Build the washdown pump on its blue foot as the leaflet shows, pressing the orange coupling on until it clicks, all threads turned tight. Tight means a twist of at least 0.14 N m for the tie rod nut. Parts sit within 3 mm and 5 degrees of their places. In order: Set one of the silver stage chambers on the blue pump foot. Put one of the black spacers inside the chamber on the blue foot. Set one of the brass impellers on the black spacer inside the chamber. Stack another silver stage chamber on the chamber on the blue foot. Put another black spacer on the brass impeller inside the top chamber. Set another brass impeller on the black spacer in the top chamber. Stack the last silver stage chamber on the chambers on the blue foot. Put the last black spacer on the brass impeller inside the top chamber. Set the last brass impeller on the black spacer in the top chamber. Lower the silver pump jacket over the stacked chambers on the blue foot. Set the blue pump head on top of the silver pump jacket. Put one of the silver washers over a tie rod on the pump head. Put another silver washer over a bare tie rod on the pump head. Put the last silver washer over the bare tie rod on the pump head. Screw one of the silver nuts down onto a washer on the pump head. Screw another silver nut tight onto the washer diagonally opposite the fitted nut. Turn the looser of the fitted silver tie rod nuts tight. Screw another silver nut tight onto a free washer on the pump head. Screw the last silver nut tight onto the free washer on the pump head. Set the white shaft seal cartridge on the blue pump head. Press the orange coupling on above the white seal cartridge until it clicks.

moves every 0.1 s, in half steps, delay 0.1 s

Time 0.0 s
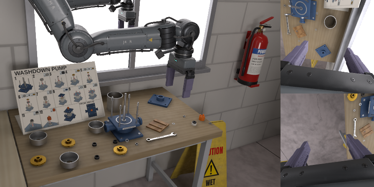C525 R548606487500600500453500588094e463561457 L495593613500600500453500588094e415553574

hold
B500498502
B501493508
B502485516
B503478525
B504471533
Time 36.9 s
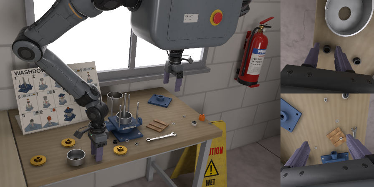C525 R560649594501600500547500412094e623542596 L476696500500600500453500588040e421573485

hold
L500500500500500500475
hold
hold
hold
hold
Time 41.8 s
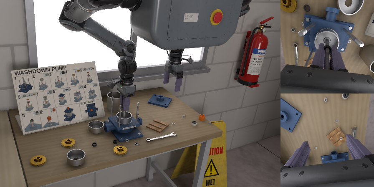C525 R560649594501600500547500412094e623542596 L501667560500600500453500588029e448556530

hold
hold
hold
hold
hold
L500482500
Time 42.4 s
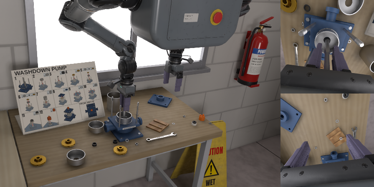C525 R560649594501600500547500412094e623542596 L501667560500600500453500588028e448556530

L500460500
L499434502
L496416498500498500512
L482418486500496500500e462450498
L466436470500492500500
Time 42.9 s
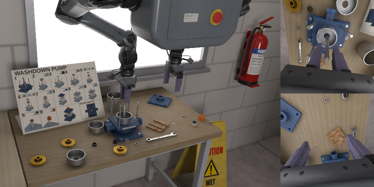C525 R560649594501600500547500412094e623542596 L501654560500600500452500588028e443549531

L447474456500484500500
L434512445500476500500
L427530436497474501500
L427534436498476499500
L425534437500476500500e440508429
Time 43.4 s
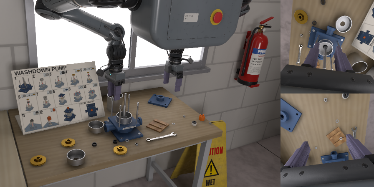C525 R560649594501600500547500412094e623541596 L484649546500600500437500577040e423546516

L425534437500474500500e444504427
L427534438500474500500e448504423
L426534435500476500500e453502418
L426534435500476500500e457500416
L425534437500476500500e462498414
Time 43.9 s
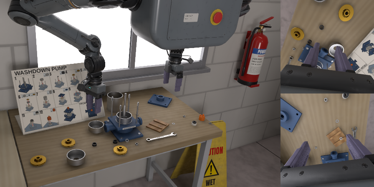C525 R560649594501600500547500412094e623542596 L464659528500600500420500560040e409547494

L425534437500476500500e468496415
L424532439500476500500e474494418
L426532435500476500500e479492421
L427532438500476500500
L425534437500476500500
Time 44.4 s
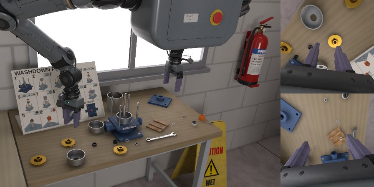C525 R560649594501600500547500412094e623541596 L443668510500600500408500540040e403545472

L427534438500476500500
L427532438500474500500e498500431
L429532442502474501500
L440538447502478501500
L453542461500484500500
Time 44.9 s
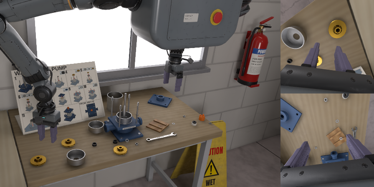C525 R560649594501600500547500412094e623542596 L423678494500600500401500517040e402546456

L471540478
L487534491
L497520496
hold
hold
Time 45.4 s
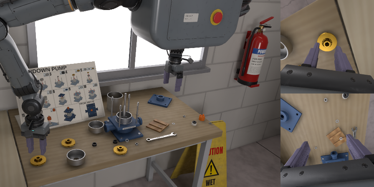C525 R560649594501600500547500412094e623542596 L418686489500600500401500512040e404549456

L500512500500498500500
L500524500500496500500
L503528499
L501528498500498500500
L500524500
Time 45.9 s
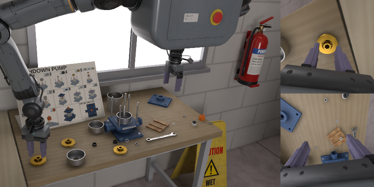C525 R560649594501600500547500412094e623542596 L418691489500600500401500510040e405553459

L500520500
hold
hold
L498500499500500500472
hold
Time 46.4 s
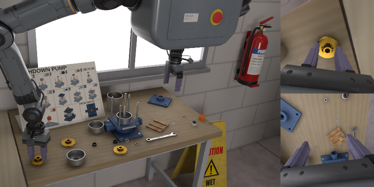C525 R560649594501600500547500412094e623542596 L418694489500600500401500510040e406555460

hold
hold
hold
hold
hold
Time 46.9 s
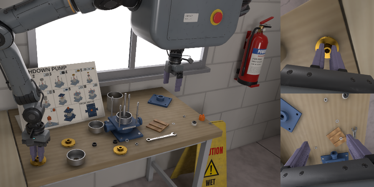C525 R560649594501600500547500412094e623542596 L418694489500600500401500510017e406555460

L500500500500500500493
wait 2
L508486506
L518472517e492482502
L535460532500502500500e491480509
L552452546500506500500e492484514
L564448555500510500500e495488522
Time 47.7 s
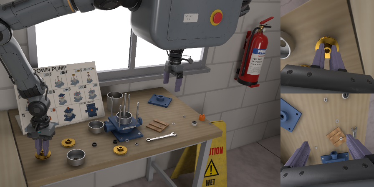C525 R560649594501600500547500412094e623542596 L425686495500600500401500512017e404552461

L567448556500514500500e499494531
L567450556500514500500e501496537
L568450559500512500500e503498545
L569452557500512500500e506500553
L568452559500512500500
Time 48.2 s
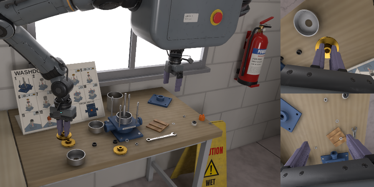C525 R560649594501600500547500412094e623542596 L444672511500600500403500524017e404550472

L566452558500510500500
L567450556498510499500
L569450557498510499500
L569452557500510500500e526496579
L569452557500510500500
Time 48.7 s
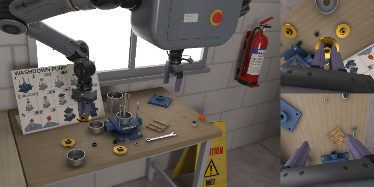C525 R560649594501600500547500412094e623542596 L461660525500600500405500533017e408551486

L566450558500510500500
L566450558500510500500
L567450556500512500500
L569452557500512500500e550478581
L569452557500512500500e555456588
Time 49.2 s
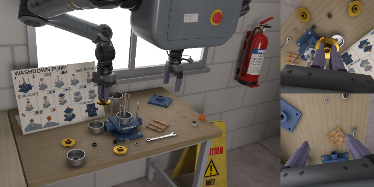C525 R560649594501600500547500412094e623542596 L481645543500600500410500543017e421548512

L568452559500514500500e562444588
L568460559500516500500e567448579
L567480556498512499500e567478561
L559502550e561500544
L537520529
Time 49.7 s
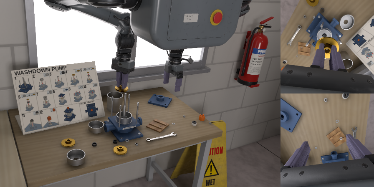C525 R560649594501600500547500412094e623542596 L499638558500600499415500553017e438539531

L512528511
L502520501
L500506500
hold
hold
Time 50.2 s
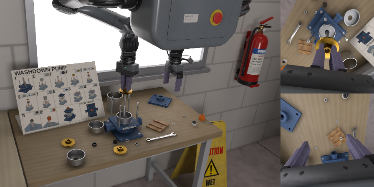C525 R560649594501600500547500412094e623542596 L501642560500600500415500553017e441541532

L500510500
L500524500
L501536498
L500544500502500501500
L500548500
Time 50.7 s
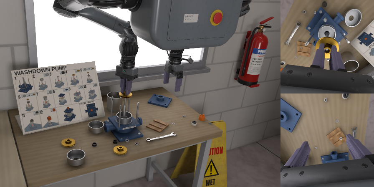C525 R560649594501600500547500412094e623542596 L501648560500600500415500552017e442544532

L500546500
L498540499
L500528500
L500518500
L500512500
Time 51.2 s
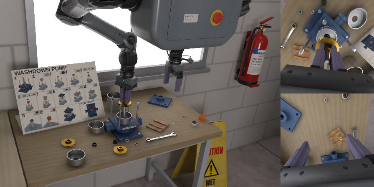C525 R560649594501600500547500412094e623542596 L501659560500600500415500553017e445552531

L500506500
hold
hold
hold
L500508500
L500518500
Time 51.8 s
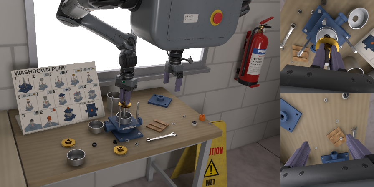C525 R560649594501600500547500412094e623542596 L501660560500600500415500553017e445552530

L499526502e511508501
L499526502
L499522502
L499518502500500500511
L499510502
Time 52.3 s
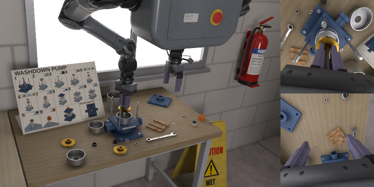C525 R560649594501600500547500412094e623542596 L501666559500600500415500553017e448555530

hold
L499500502
hold
hold
hold
L501482498
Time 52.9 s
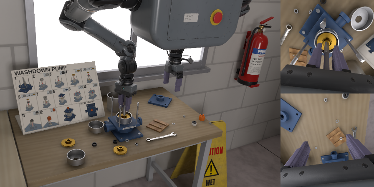C525 R560649594501600500547500412094e623542596 L501667560500600500415500553028e448556530

L499462497
L494440494
L488426484500500500540e464456499
L473426465497500501540e453454491
L459442444496500503540e445462480
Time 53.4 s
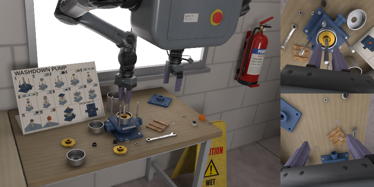C525 R560649594501600500547500412094e623542596 L499653557500600500415500553028e439546529

L449470430493500505540e447478472
L443496420490500506540e454492467
L441514419490500506540e456500463
L441522419491500504500
L443524420491500504500
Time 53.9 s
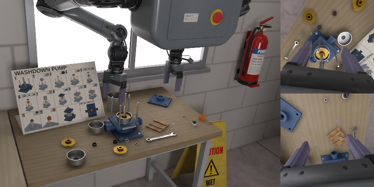C525 R560649594501600500547500412094e623542596 L484649537495600493415499553090e426544520

L443524420491500504500
L442526421493500505500
L444530422492500507500e467508455
L447540426490500506500e476512460
L452550433491500504500e479528450
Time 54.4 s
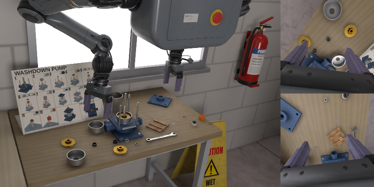C525 R560649594501600500547500412094e623542596 L469656515491599486415500553094e416547507

L457564441e481542438
L466574450e486548433
L474578464e497552442
L482576474
L488560484
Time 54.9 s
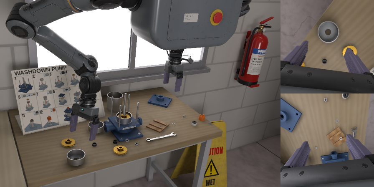C525 R560649594501600500547500412094e623542596 L459676501489598482415500553094e414560492

L493538492
L496518498
hold
L502500501
hold
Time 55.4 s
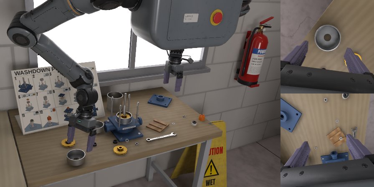C525 R560649594501600500547500412094e623542596 L458683500489598483415500553094e415562491

hold
hold
L497512496
L497526494
L498530492
L497528496e508522484
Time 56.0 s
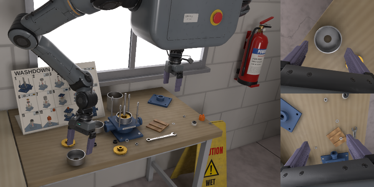C525 R560649594501600500547500412094e623542596 L457687499489598482415500553094e416564490

L497524496e508522481
L497518494
L498510499
L500504500
hold
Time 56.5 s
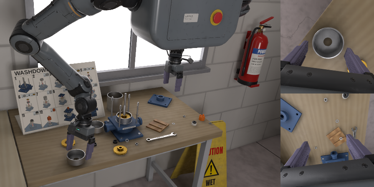C525 R560649594501600500547500412094e623542596 L457692498489598483415500553094e418568488

L498500499499500502478
hold
hold
hold
hold
hold
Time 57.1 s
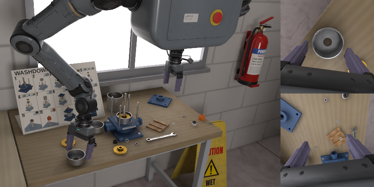C525 R560649594501600500547500412094e623542596 L457692498489598482415500553094e418568488

hold
hold
hold
hold
L503480504500500500496
L509460509
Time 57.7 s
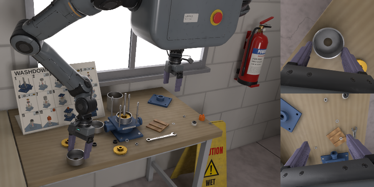C525 R560649594501600500547500412094e623542596 L457690498489598482415500553075e417567488

L516438522
L524422531500502500500e490470522
L530422541500506500500e498472538
L533432545500512500500
L531448539500524500500
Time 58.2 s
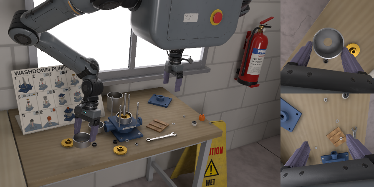C525 R560649594501600500547500412094e623542596 L464671507488598483418500557075e416560495

L527462535500532500500
L529464538497536501500
L536458547499538502500e533482565
L545454556500536500500e542464583
L548452559500536500500e550450593
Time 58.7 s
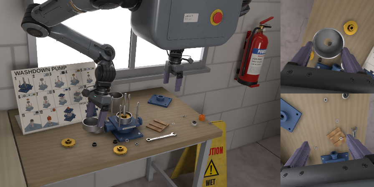C525 R560649594501600500547500412094e623542596 L473660519483598488441500581075e424555511

L547452561500538500500e556440591
L549452560498538499500e561434585
L548450562498536499500e561442569
L548450562500536500500e557440558
L549450560500536500500e562436554
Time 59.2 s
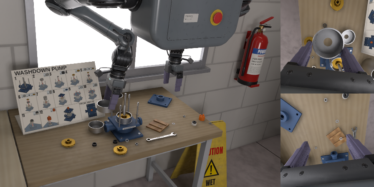C525 R560649594501600500547500412094e623542596 L487646536480598494473500596075e440538532

L548452559500536500500
L543456555500536500500
L538464548502536501500e549458526
L531474539502538501500e550448525
L527482535500536500500e541460517
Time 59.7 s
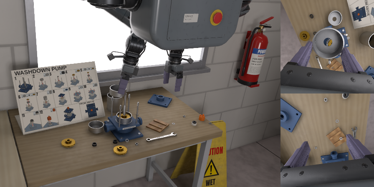C525 R560649594501600500547500412094e623541596 L498635550479598502508500600075e454525541

L532492542500524500500
L540502549500512500500
L529518534500506500500e524524506
L511528513e509534500
L499520502e503520499
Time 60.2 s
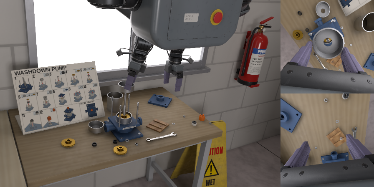C525 R560649594501600500547500412094e623542596 L505638559479598504521500598075e461527543

L500506500
hold
L500500500
L500502500
L500512500
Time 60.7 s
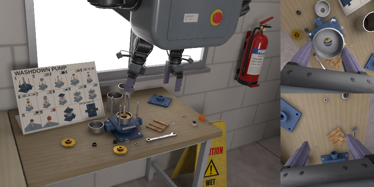C525 R560649594501600500547500412094e623542596 L505639559479598504521500598075e462528543

L500524500
L500536500
L500546500
L500552500e504546493
L500552500e498556487
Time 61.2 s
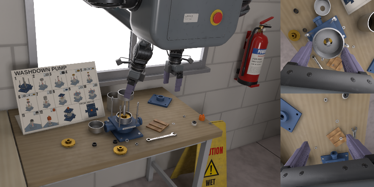C525 R560649594501600500547500412094e623542596 L505650559479598504521500598075e464537543

L500552500e495560484
L500552500e498556483
L500552500e504548484
L500548500e504544484
L500542500e502542483
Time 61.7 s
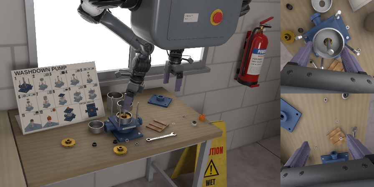C525 R560649594501600500547500412094e623542596 L505664559479598504521500598075e464551538

L500532500e502532488
L500516500
L500504500
hold
hold
L500504500
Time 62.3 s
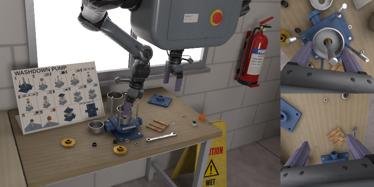C525 R560649594501600500547500412094e623542596 L505669559479598504521500598075e464556537

L500508500
L500508500
L500508500e498514492
L503506499e497516489
L503502499e498512492
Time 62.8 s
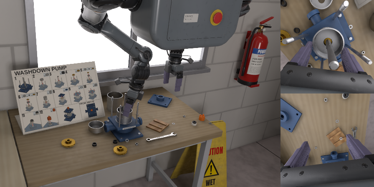C525 R560649594501600500547500412094e623541596 L505671559479598505521500598075e465558535

L502502501e497508496
L500502504
L496502503
L495502502
L494502499
